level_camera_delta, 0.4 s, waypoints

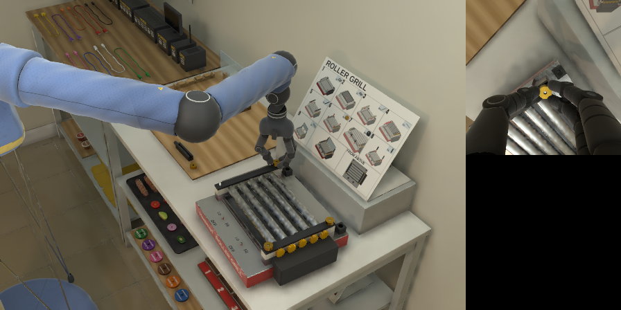R 142 1143 1380, 3 100 0, 97 -3 -22, 13, tips 0 -18 176, 15 17 177, -15 18 177. Base. Camera 2160, 0 63 78, 100 0 0

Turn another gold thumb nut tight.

R501499499500485503503t500498500i500502500m500502500 B500500500
